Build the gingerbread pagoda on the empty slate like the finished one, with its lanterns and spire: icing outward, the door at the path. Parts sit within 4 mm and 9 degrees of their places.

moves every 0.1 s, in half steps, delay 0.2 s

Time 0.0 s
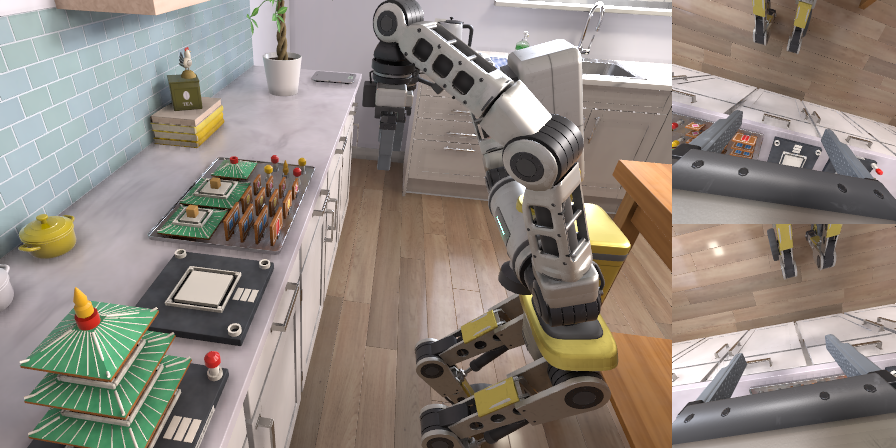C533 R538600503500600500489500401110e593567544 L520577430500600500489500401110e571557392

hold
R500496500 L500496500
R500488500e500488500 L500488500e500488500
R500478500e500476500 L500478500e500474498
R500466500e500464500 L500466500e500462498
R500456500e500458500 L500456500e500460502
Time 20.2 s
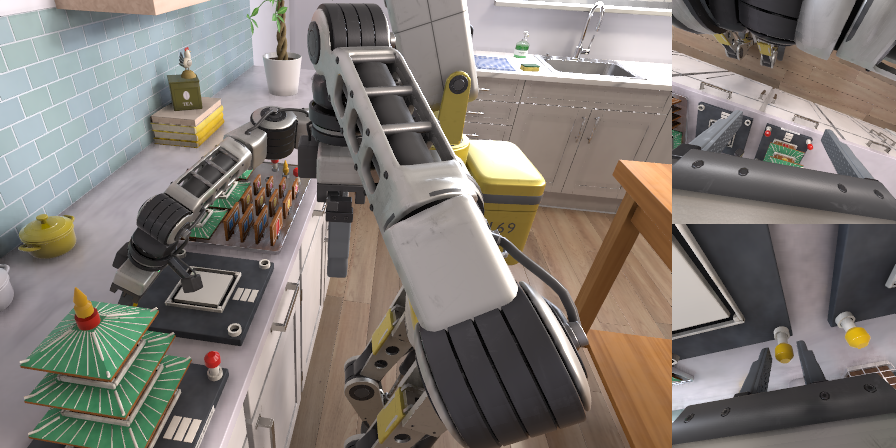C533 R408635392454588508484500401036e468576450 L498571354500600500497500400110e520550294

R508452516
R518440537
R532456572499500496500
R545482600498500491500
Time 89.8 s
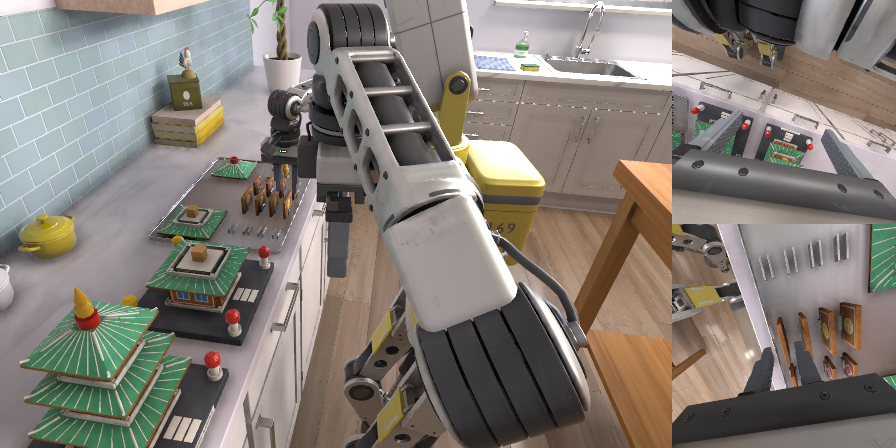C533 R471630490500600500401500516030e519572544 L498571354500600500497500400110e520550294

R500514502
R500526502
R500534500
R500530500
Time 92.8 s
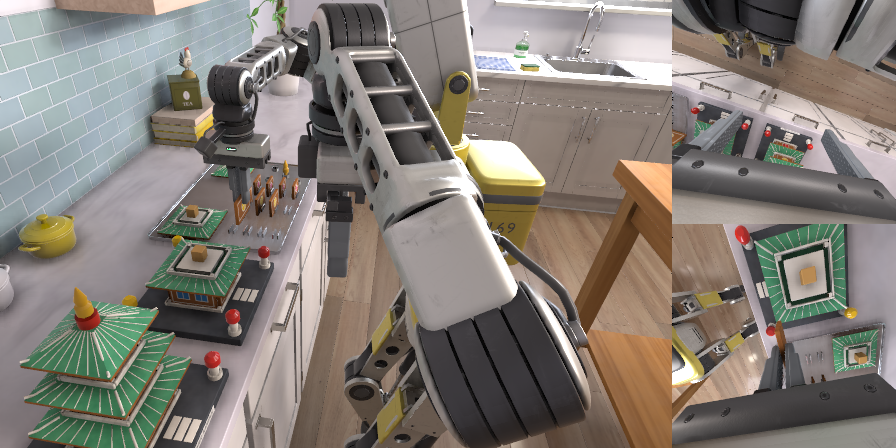C533 R453603423501600500401501516006e474548492 L498571354500600500497500400110e520550294

R476544447
R482556483
R484546500
R489530503e496508499
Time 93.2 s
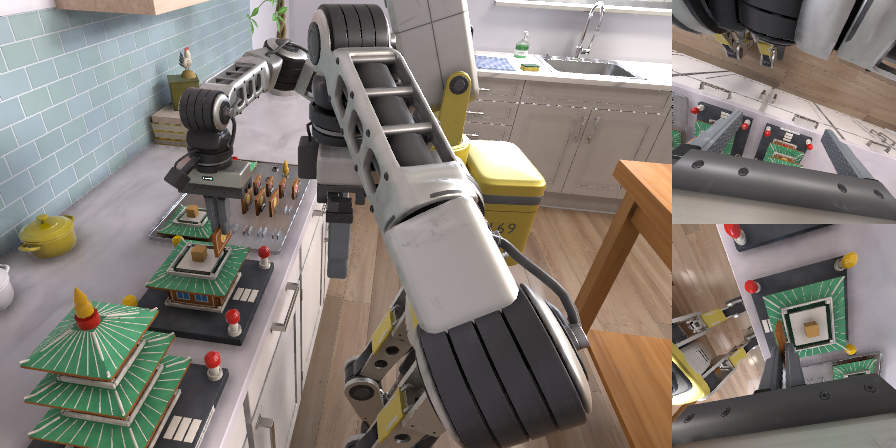C533 R448610409500600500401500516006e469552478 L498571354500600500497500400110e520550294

hold
hold
hold
hold
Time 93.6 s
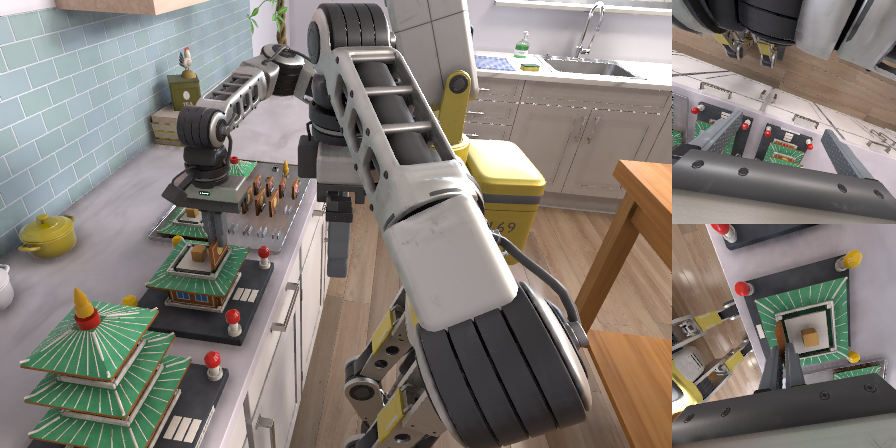C533 R446614409500600500401500516006e469553478 L498571354500600500497500400110e520550294

R498502501
R495506503
R495508503
R498508501
R500508500
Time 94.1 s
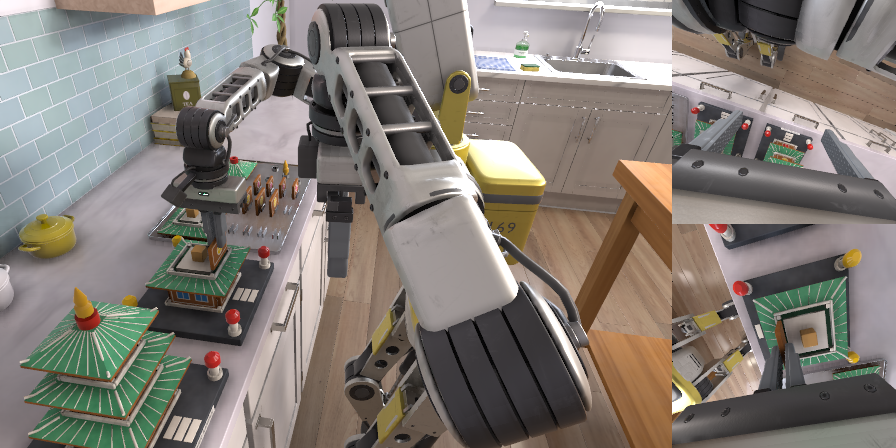C533 R446615410500600500401500516006e469554478 L498571354500600500497500400110e520550294

R500510500
R500510500
R500510500
R500508500
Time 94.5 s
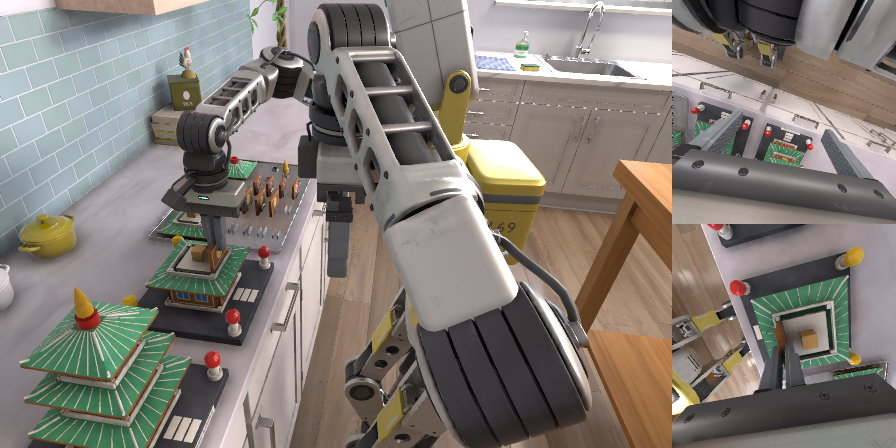C533 R446617410500600500401500516006e468555478 L498571354500600500497500400110e520550294

hold
hold
hold
R500500500500500500511
hold
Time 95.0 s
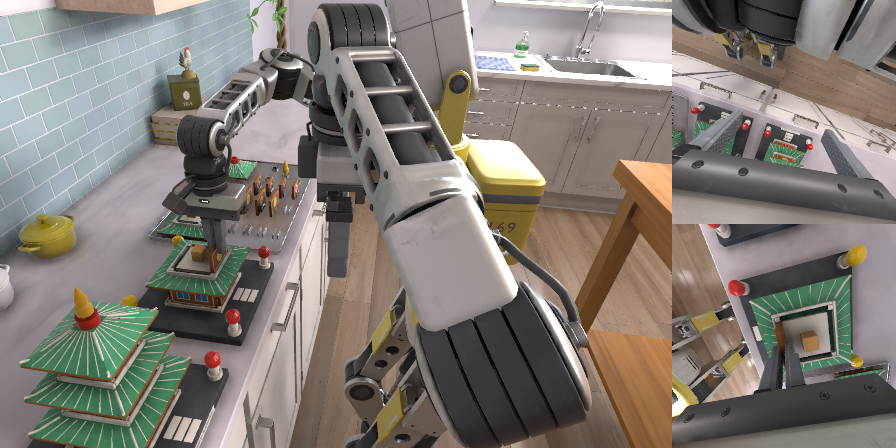C533 R446618410500600500401500516006e468555478 L498571354500600500497500400110e520550294

hold
hold
R500494500
R500480500
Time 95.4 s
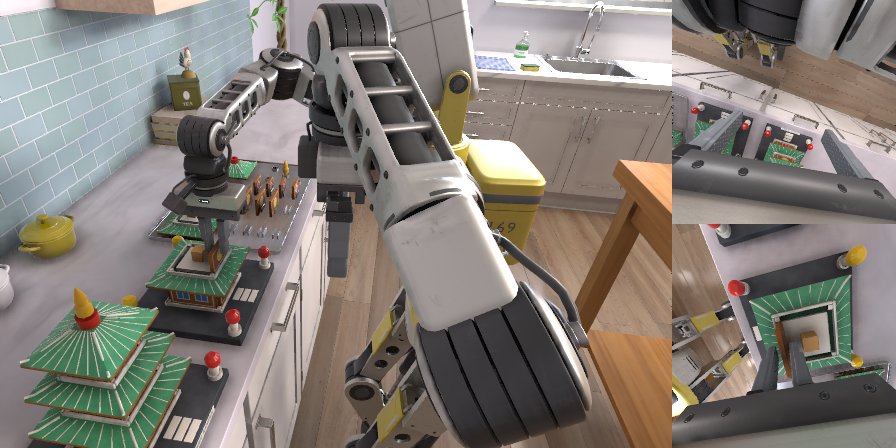C533 R446618410500600500401500516017e468555478 L498571354500600500497500400110e520550294

R503464513
R508450535
R514460567
R521486600
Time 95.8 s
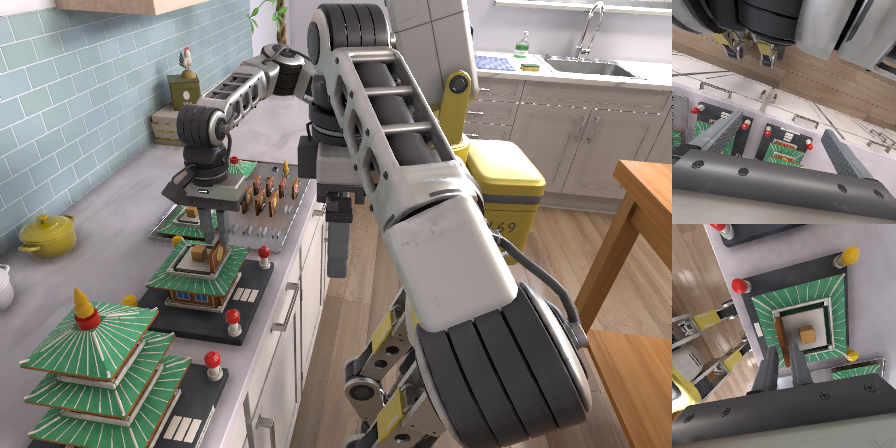C533 R446611413500600500401500516017e470552482 L498571354500600500497500400110e520550294

R524510619
R525522624
R525528624e552516608
R523532621
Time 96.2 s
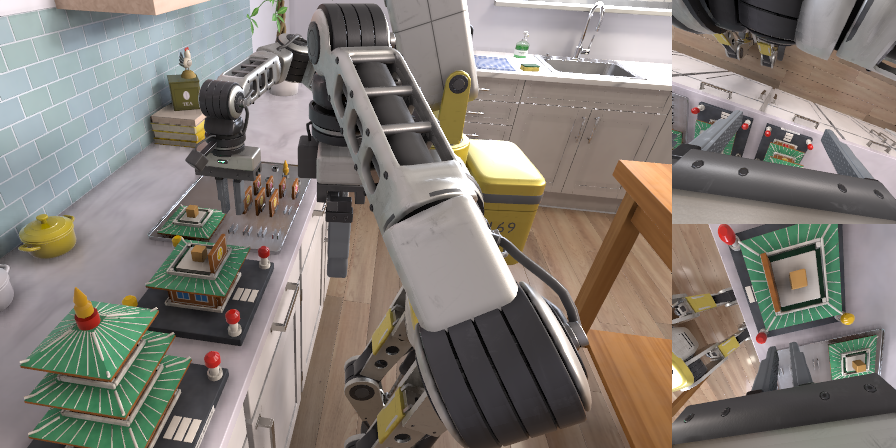C533 R451611437499600499401500516017e477553505 L498571354500600500497500400110e520550294

R523532621
R525534622
R523532621
R524532619e589534574
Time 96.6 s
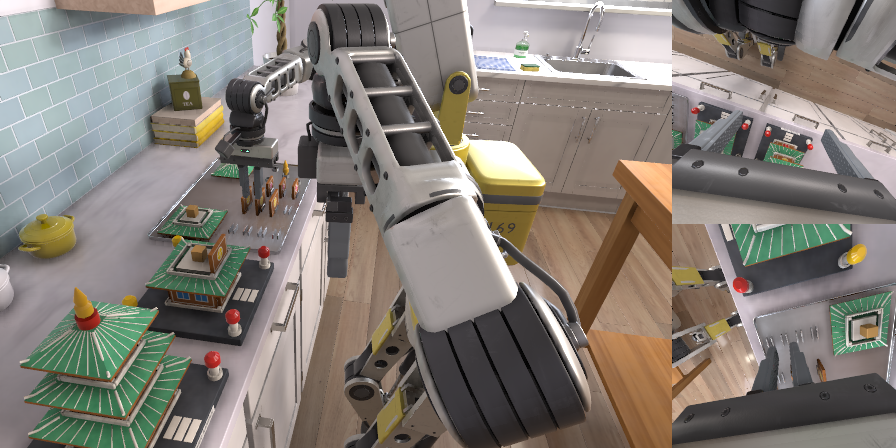C533 R456618463500600499401500516017e491559527 L498571354500600500497500400110e520550294

R523534613502500499500
R519536599
R514536569
R506534532
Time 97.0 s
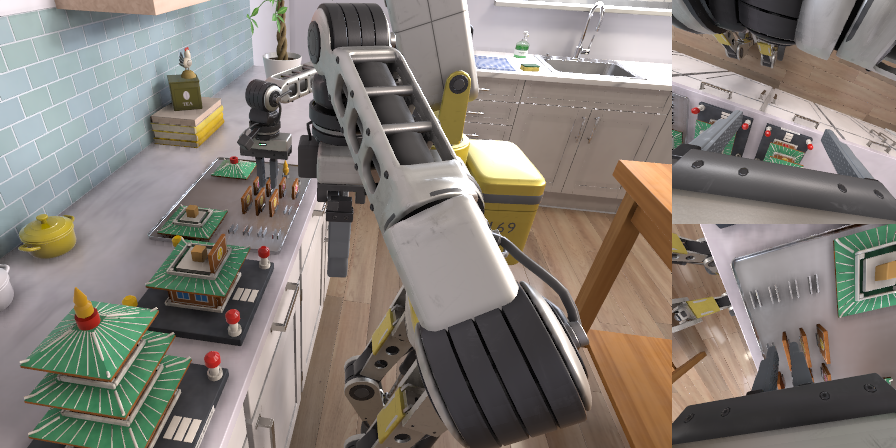C533 R461625488500600500401500516017e510567541 L498571354500600500497500400110e520550294

R502524509
hold
R500502500
hold
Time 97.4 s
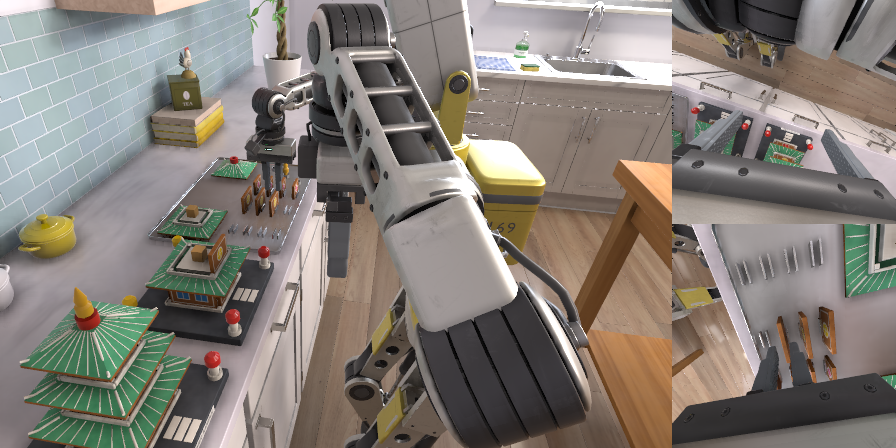C533 R462630492500600500401500516017e513570542 L498571354500600500497500400110e520550294

hold
R498506500
R498514500
R500526500
R500534500
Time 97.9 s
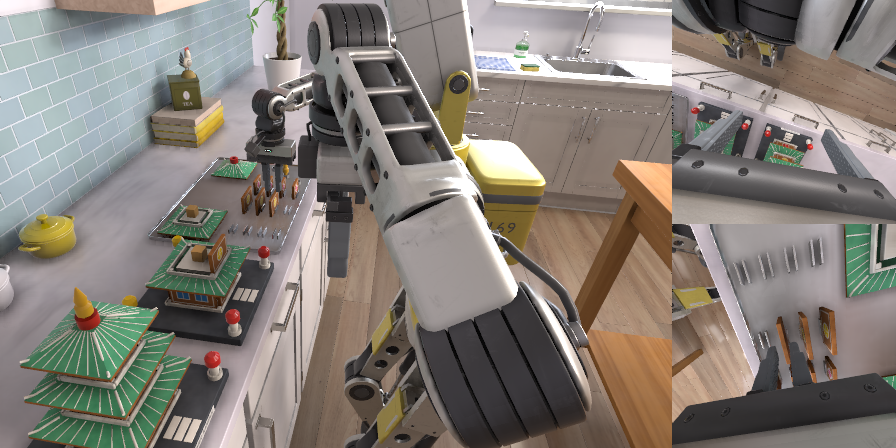C533 R462632492500600500401500516017e513570542 L498571354500600500497500400110e520550294

R500528500
R500518500
hold
R500502500
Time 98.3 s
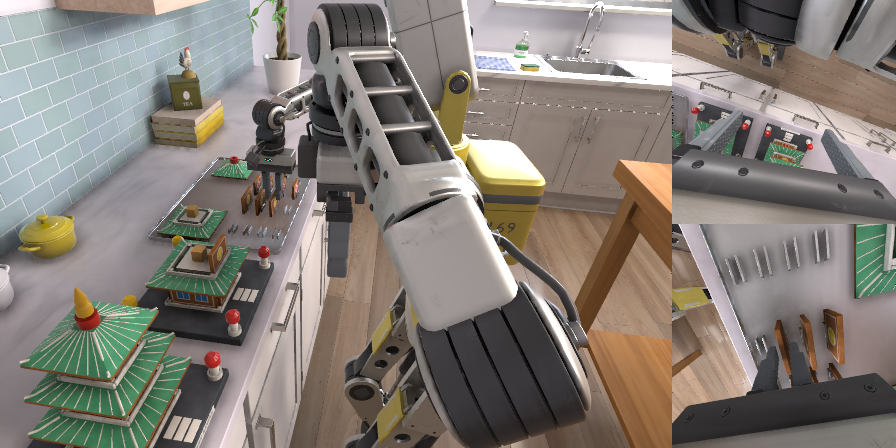C533 R462638492500600500401500516017e512572542 L498571354500600500497500400110e520550294

hold
hold
R500500500500500500490
hold
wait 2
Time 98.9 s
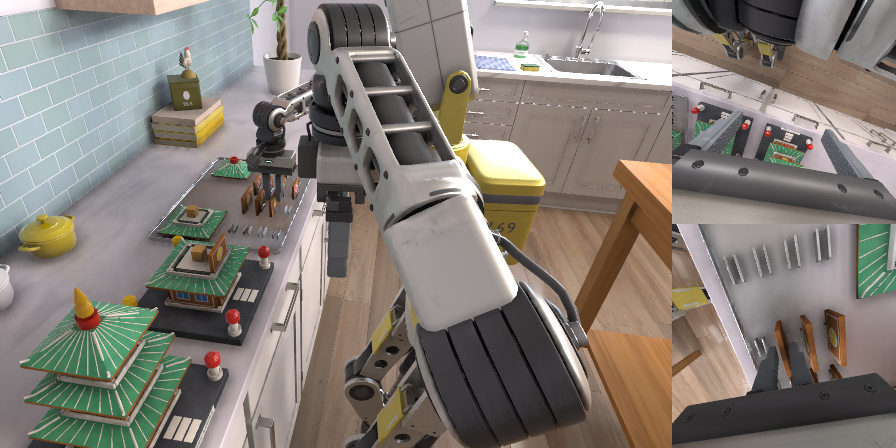C533 R462638492500600500401500516006e512572542 L498571354500600500497500400110e520550294

R500494500
R500480500
R500454500
R500426500e506476500
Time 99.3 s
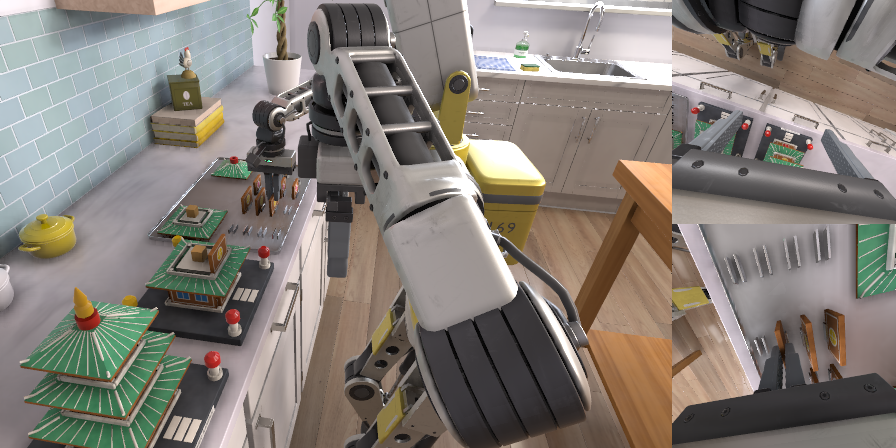C533 R462636492500600500401500516006e512572542 L498571354500600500497500400110e520550294

R493414478500508500500e486464490
R482418440500522500500e451454471
R473434409500538500500
R467448391500552500500
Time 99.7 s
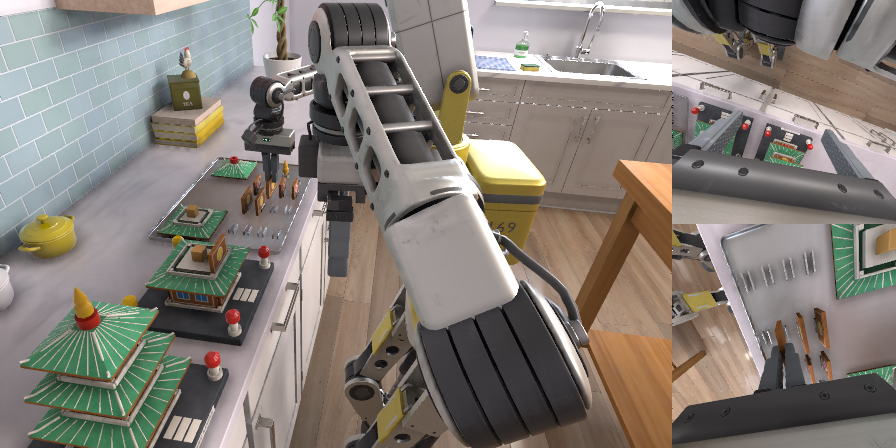C533 R460619486500600500403500524006e508565539 L498571354500600500497500400110e520550294

R465458384500560500500
R465462384500564500500e420448414
R465464382500564500500e430448406
R465464382500564500500
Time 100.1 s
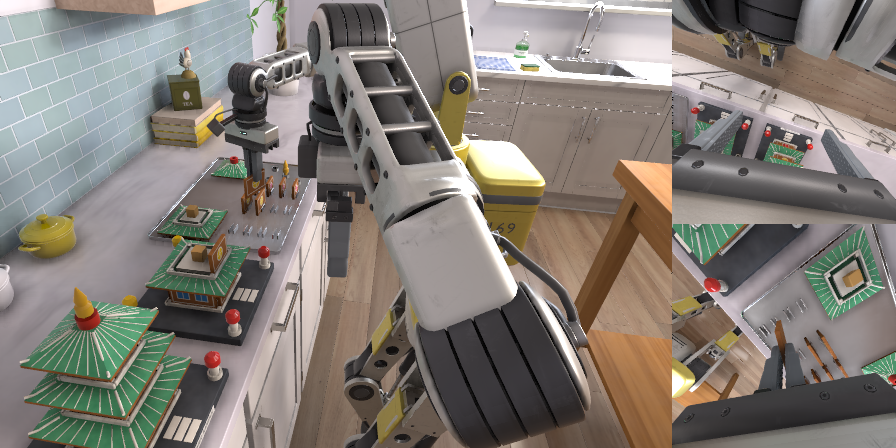C533 R453609462500600501421500561006e490554523 L498571354500600500497500400110e520550294

R465468382500564502500
R464472380500564502500
R464476380498564501500
R464480380498566501500
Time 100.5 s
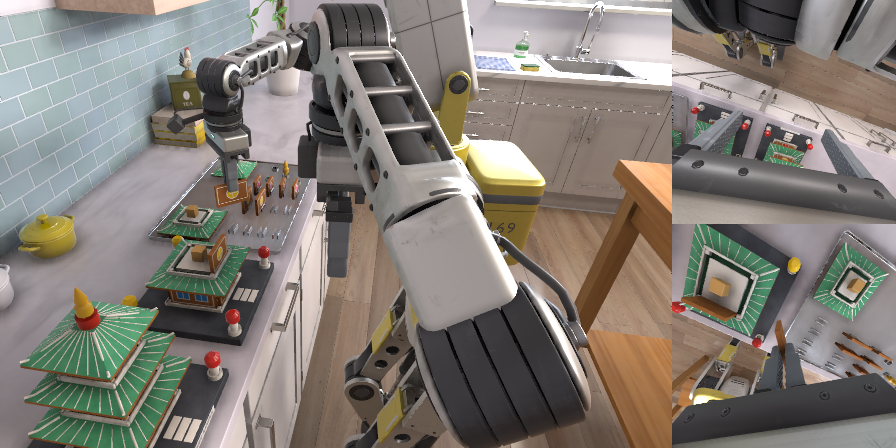C533 R445602436500600501458499591006e478545500 L498571354500600500497500400110e520550294

R465486382500562500500
R465492384500558500500
R469506400500546502500
R478524424500526502500
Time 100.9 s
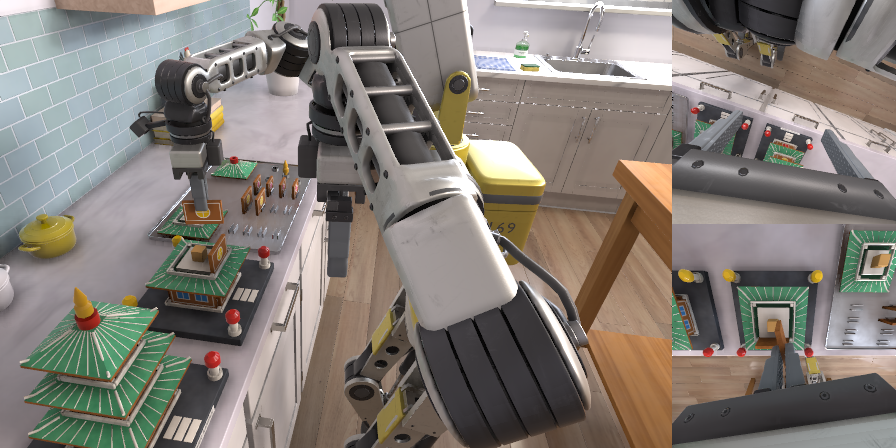C533 R438599410501600500503500600006e473544473 L498571354500600500497500400110e520550294

R485544459500512502500
R494560492e491520494
R500558510e492514515
R501544513e492512517
